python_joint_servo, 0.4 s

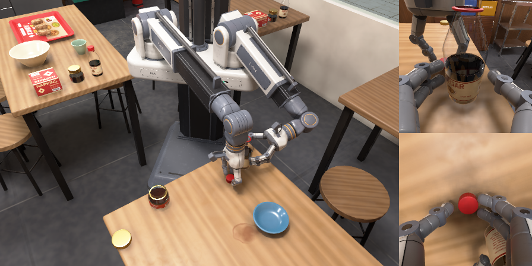R joints -39 87 233 0 -87 -168, 560 238 25, 0 0 -100, -89 -45 0, 33, tips 0 -25 145, 12 25 146, -12 24 146. L joints 47 66 36 71 -96 -26, 467 282 55, 54 -80 -26, -83 -56 0, 61, tips 0 40 145, 12 -38 147, -12 -38 147. Torso joints 538. Camera 1202 253 833, -71 -14 -69, -20 98 1
right.servo_j([-0.672, 1.521, 0.233, 0.004, -1.520, -2.940])
right.gripper.move(0.033)
right.move_thumb(0.000, -0.025, 0.145)
right.move_index(0.012, 0.025, 0.146)
right.move_middle(-0.012, 0.024, 0.146)
left.servo_j([0.823, 1.160, 0.036, 1.236, -1.670, -0.461])
left.gripper.move(0.061)
left.move_thumb(0.000, 0.040, 0.145)
left.move_index(0.012, -0.038, 0.147)
left.move_middle(-0.012, -0.038, 0.147)
torso.move(0.538)

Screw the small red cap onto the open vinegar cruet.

right.servo_j([-0.672, 1.515, 0.232, 0.005, -1.512, -2.940])
right.gripper.move(0.009)
right.move_thumb(0.000, -0.017, 0.145)
right.move_index(0.012, 0.017, 0.146)
right.move_middle(-0.012, 0.016, 0.146)
left.servo_j([0.805, 1.153, 0.036, 1.242, -1.649, -0.463])
left.gripper.move(0.047)
left.move_thumb(0.000, 0.033, 0.145)
left.move_index(0.012, -0.033, 0.147)
left.move_middle(-0.012, -0.030, 0.147)
